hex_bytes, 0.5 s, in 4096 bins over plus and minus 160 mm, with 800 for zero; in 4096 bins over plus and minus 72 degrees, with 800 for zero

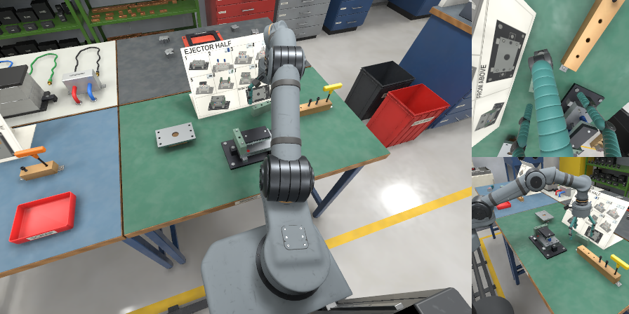R 136 667 753, 0 100 1, 100 0 -3, 127. Base. Camera 748, 0 82 57, 100 0 0

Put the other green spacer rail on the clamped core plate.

81780387D800800800012800800800
